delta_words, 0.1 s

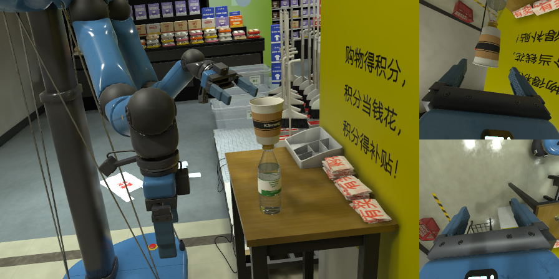R -106 383 577, 0 100 0, -6 0 100, 94. L 64 267 1056, 59 36 -72, 77 1 64, 94. Camera 596, -3 35 94, 100 9 0

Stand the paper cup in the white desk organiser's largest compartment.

R right 1 L right 2 near 12 tipnear 1 cw 1 tipright 1
